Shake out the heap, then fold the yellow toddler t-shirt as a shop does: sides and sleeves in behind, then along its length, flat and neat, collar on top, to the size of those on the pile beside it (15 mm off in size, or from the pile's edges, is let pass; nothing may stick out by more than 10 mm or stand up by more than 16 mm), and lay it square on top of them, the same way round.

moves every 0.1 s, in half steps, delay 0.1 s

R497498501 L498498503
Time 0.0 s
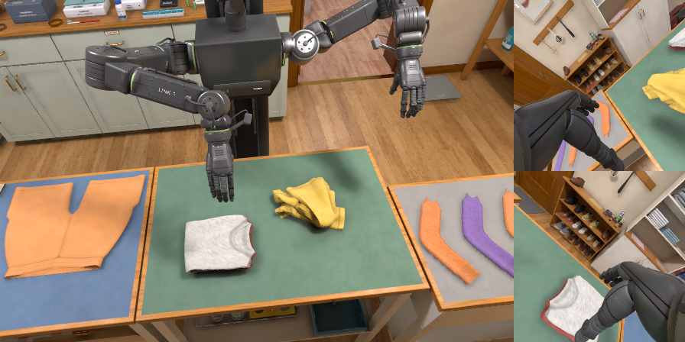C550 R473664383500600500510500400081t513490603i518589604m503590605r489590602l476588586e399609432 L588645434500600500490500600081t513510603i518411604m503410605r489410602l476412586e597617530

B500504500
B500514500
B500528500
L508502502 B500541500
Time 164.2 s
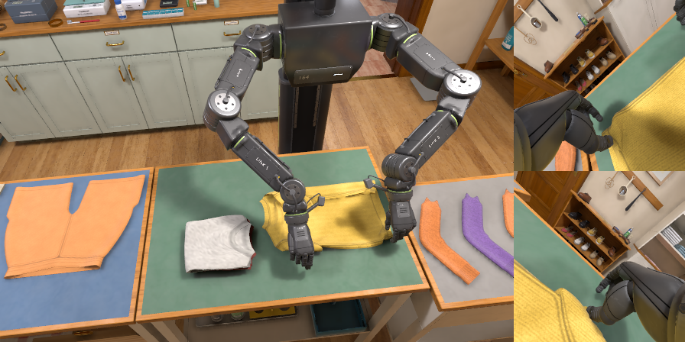C550 R522713351504598480514480403015t512520604i513559605m505537563r492534555l482533550e467645431 L584710370500600500490500599016t513481605i513440606m506463562r492466555l482467550e633645446

R502506501
R501506503
R499508502
R499508502
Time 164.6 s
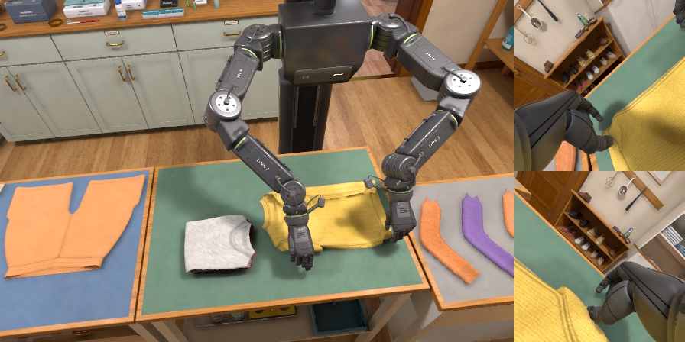C550 R522714351503598480514480403015t513520604i513559605m505537563r492534555l482533550e467646431 L584710370500600500490500599016t513481605i513440606m506463562r492466555l482467550e633645446

hold
hold
hold
R499504497
R498502492t500499500
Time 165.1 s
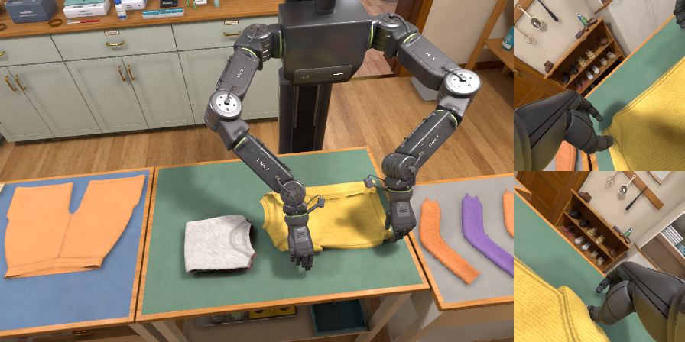C550 R522715351504598480514480403015t513521604i513559605m505537563r492534555l482533550e468646431 L584710370500600500490500599016t513481605i513440606m506463562r492466555l482467550e633645446

R497500485
R496500482
R497500480
R496498482t499500501
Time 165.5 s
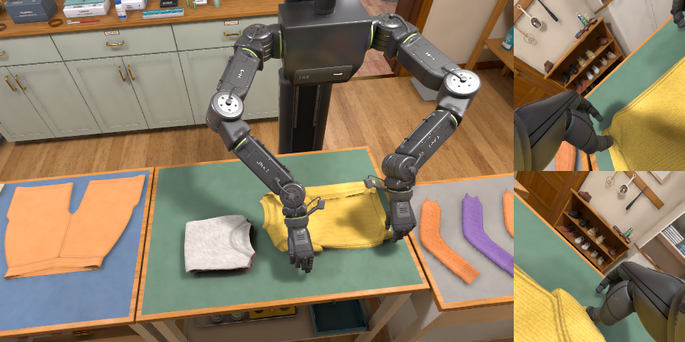C550 R522714349504598481514480403016t513519604i513559605m505537563r492534555l482533550e469646431 L584711370500600500490500599016t513481605i513440606m506463562r492466555l482467550e633646446

R496498482
R496498482
R497498480t499501500
R496498482
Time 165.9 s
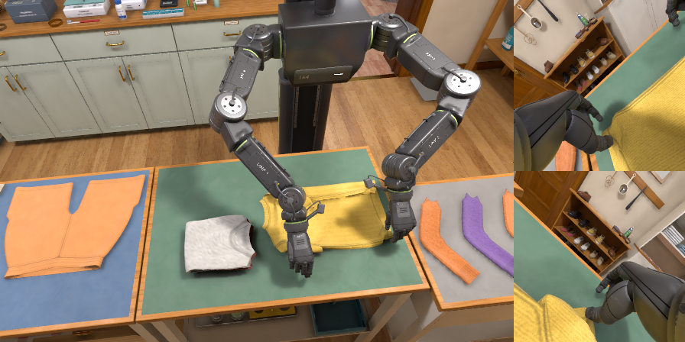C550 R522714345504598481514480403017t513518605i513559605m505537563r492534555l482533550e471646430 L584710370500600500490500599016t513481605i513440606m506463562r492466555l482467550e633645446

R496498482t500502499
R496496482
R499496486
hold
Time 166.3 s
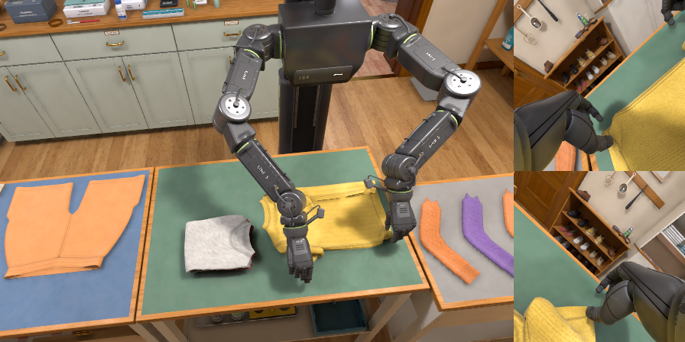C550 R521714342503598481514480403015t512520604i513559605m505537563r492534555l482533550e474647429 L584710370500600500490500599016t513481605i513440606m506463562r492466555l482467550e633645446

R500498500
hold
hold
R498490503503500502500
R499480506510500503500
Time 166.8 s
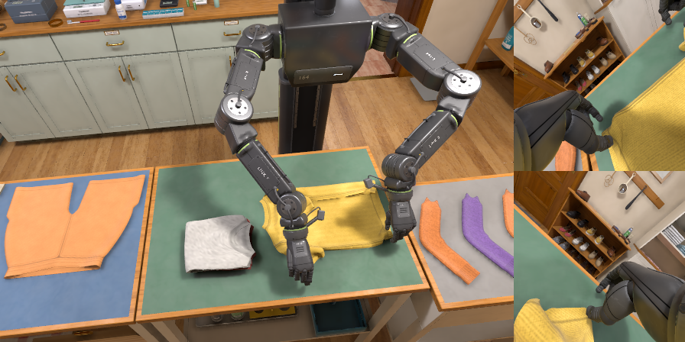C550 R521714341504598480514480403015t512520604i513559605m505537563r492534555l482533550e475647429 L584710370500600500490500599016t513481605i513440606m506463562r492466555l482467550e633645446

R499474511516500504500
R501476514519498504500
R504482521521498503500t500499500
R505484524521498503500
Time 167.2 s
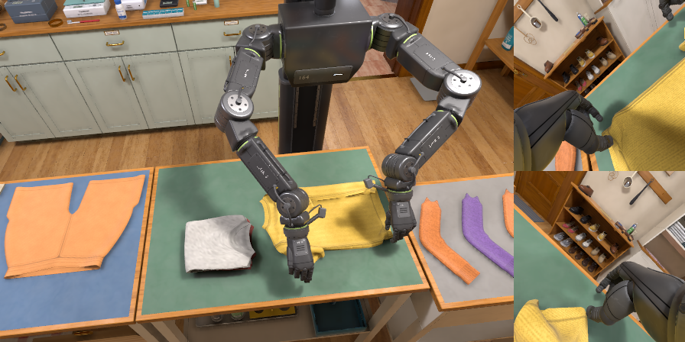C550 R521711342501599488515488402015t512520604i513559605m505537563r492534555l482533550e475644429 L584710370500600500490500599016t513481605i513440606m506463562r492466555l482467550e633645446

R505490519515500502500
R502494513508500502500
hold
hold
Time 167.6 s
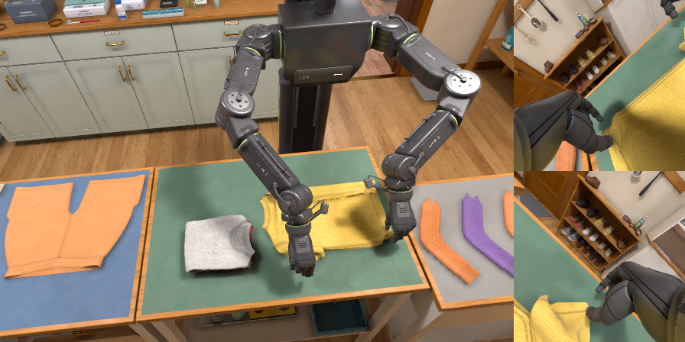C550 R521709345500600497515498401016t512520604i513559605m505537563r492534555l482533550e476642428 L584710370500600500490500599016t513481605i513440606m506463562r492466555l482467550e633645446

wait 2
R501498503
R502500505500494500500 L501500503
R504504514502482501500
R505508519503472499500 L501504503
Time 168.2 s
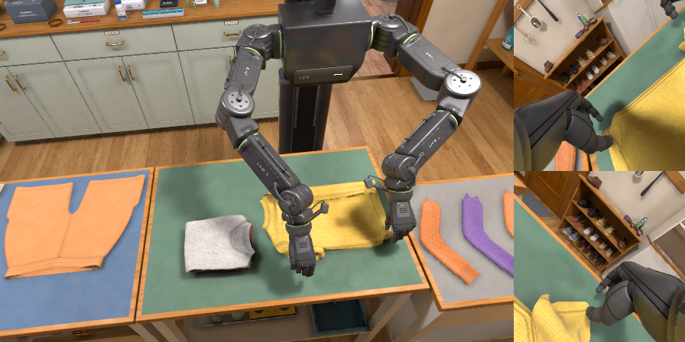C550 R522709345500600498517498402016t512519604i513559605m505537563r492534555l482533550e476642428 L584711370500600500490500599016t513481605i513440606m506463562r492466555l482467550e633645446

R507510520503466499500 L501506503497500501500
R505516516503468499500 L501510503
R504520514503470499500 L501514503
R501518510500478500500 L501514503
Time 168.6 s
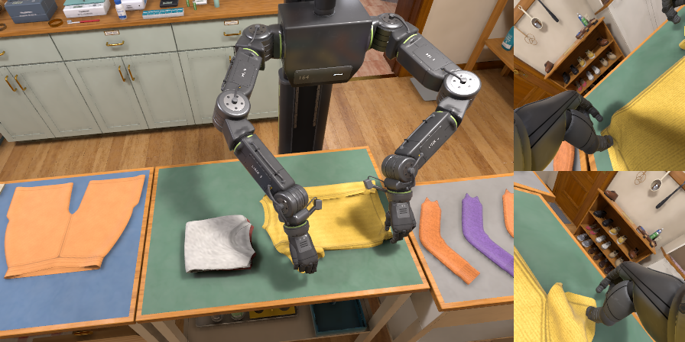C550 R523712348500600500536500407016t512519604i513559605m505537563r492534555l482533550e474644429 L584712370500600499490501599016t513481605i513440606m506463562r492466555l482467550e633646446

Re505506498 L499510502
R500502504
hold
hold
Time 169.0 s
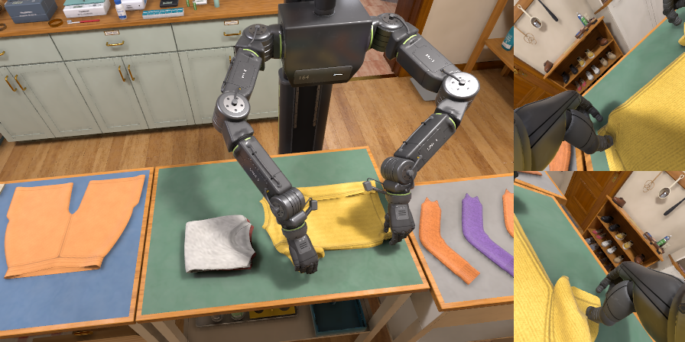C550 R523714349500600500543500410016t512519604i513559605m505537563r492534555l482533550e473646429 L584714370500600499490501599016t513481605i513440606m506463562r492466555l482467550e633647446

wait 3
R502498505 L501496503
hold
hold
L499498502
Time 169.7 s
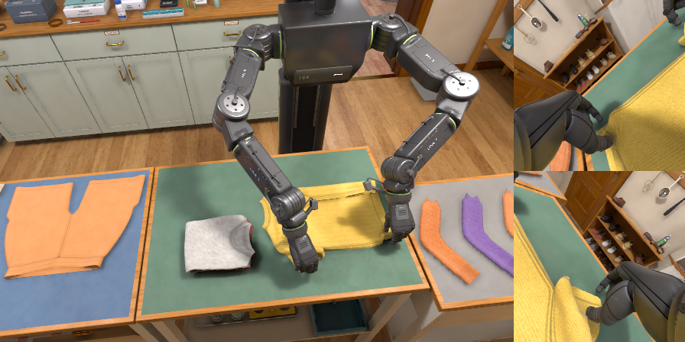C550 R523714349500600500543500410016t512519604i513559605m505537563r492534555l482533550e473645429 L584714370500600499490501599016t513481605i513440606m506463562r492466555l482467550e633647446

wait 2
R500500504 L501500503
R500504504 L501504503
R498508503 L501506503
R499510502 L499506502
R501510503
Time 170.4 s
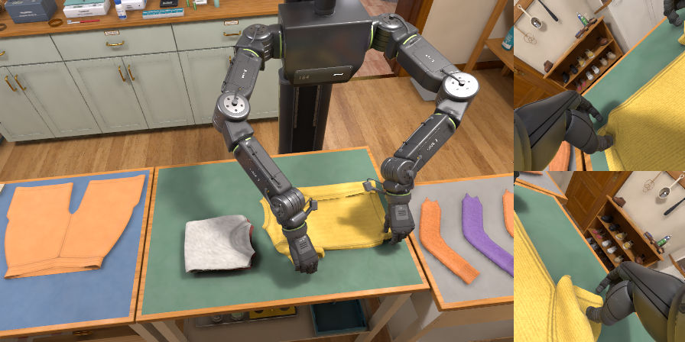C550 R523715349500600500543500410016t512519604i513559605m505537563r492534555l482533550e473646429 L584714370500600499490501599016t513481605i513440606m506463562r492466555l482467550e633648446

R501506503 L499502502
R500504504500500500500 L501502503
Rt501501500 L501504503
hold
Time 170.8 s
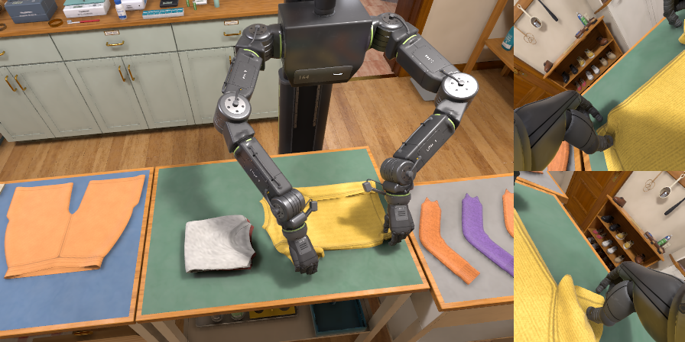C550 R523716349500600500543500410016t512519604i513559605m505537563r492534555l482533550e474647429 L584715370500600499490501599016t513481605i513440606m506463562r492466555l482467550e632648446

R499504502t501501501 L499502502
hold
hold
L500500500
